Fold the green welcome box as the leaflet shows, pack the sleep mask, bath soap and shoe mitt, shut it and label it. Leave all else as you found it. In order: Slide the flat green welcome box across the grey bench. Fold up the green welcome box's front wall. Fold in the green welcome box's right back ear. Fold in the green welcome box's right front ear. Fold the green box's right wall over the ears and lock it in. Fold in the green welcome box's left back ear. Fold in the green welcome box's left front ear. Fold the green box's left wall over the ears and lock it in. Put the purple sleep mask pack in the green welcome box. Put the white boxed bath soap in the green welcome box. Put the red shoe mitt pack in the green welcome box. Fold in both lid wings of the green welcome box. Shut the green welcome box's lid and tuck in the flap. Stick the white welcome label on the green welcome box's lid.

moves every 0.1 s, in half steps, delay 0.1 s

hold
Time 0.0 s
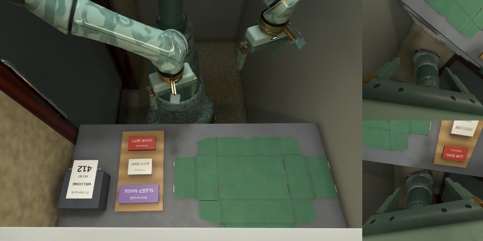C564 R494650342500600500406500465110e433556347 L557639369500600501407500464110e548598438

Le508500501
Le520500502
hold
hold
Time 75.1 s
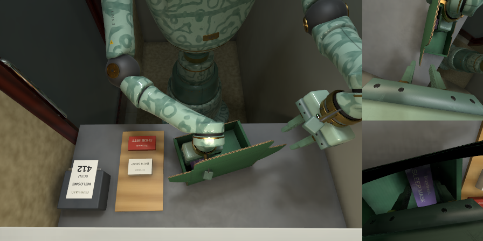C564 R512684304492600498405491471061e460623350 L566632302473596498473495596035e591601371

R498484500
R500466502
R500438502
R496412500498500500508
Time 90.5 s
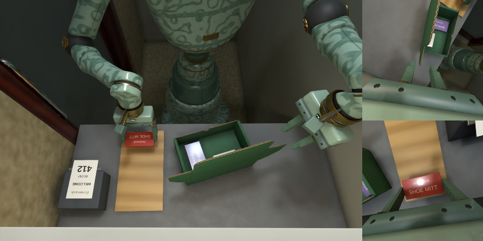C564 R464674319501595469400500499094e416636388 L566632302473596498473495596035e591601371

hold
R500500502
hold
R502498500500498500500
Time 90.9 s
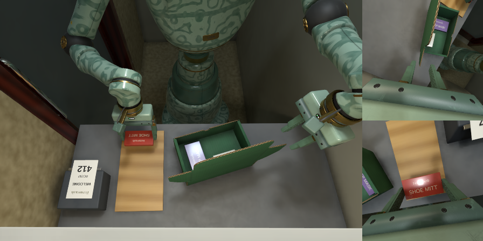C564 R464672319501595469400500499094e415635387 L566632302473596498473495596035e591601371

R515494489500496500500
R530486477500492500500
R552476459500486500500
R571468446500480500500
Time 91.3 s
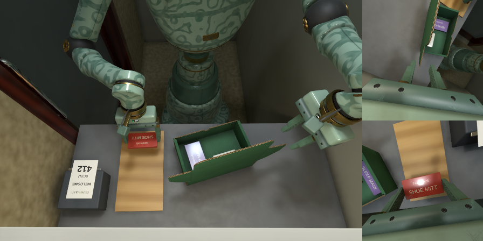C564 R469670315502595470400500494094e418636384 L566632302473596498473495596035e591601371

R587468450500480500500e577506433
R596474465500482500500e582506443
R604482487498486500500e578504459
R606490508498488500500e575506473
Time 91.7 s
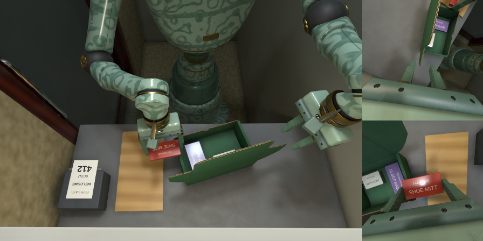C564 R489664305506595471402500480094e434637370 L566632302473596498473495596035e591601371

R606496524498492500500e576510485
R604500532500494500500
R603502536500494500500
R601504535500494498500
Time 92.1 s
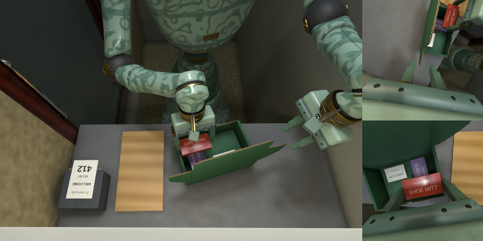C564 R512663311507595471403499474094e451638365 L566632302473596498473495596035e591601371

R593516533500496498500
R578528527498496500500
R545548516
R516560505500498498500
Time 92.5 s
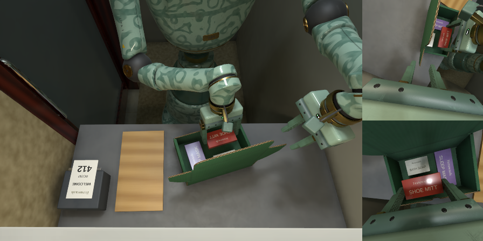C564 R531668317508595470404499471094e466639366 L566632302473596498473495596035e591601371

R500556500
R496546500
R498538502
R498534502
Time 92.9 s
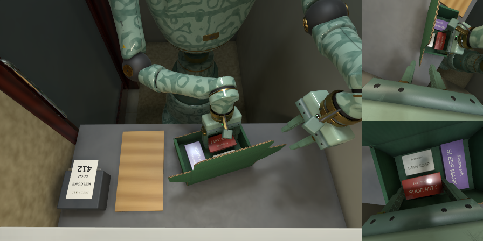C564 R532680317509595471404500471094e465641368 L566632302473596498473495596035e591601371

R498528502
R498518500500500500507
hold
R500500502
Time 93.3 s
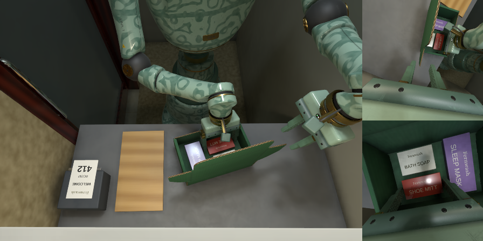C564 R532686317509595471404500471101e464641369 L566632302473596498473495596035e591601371

hold
R500496502
R500486500
R500468500
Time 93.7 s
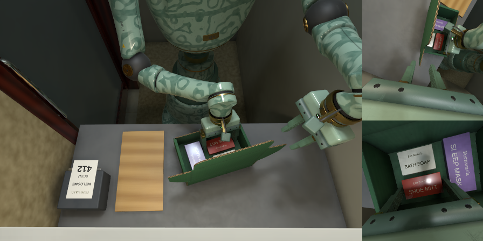C564 R532685318509595471404500471101e464641369 L566632302473596498473495596035e591601371

R500438500
R494412499500498500497e507490485
R470406493500486500500e482486478
R441414485500472500497
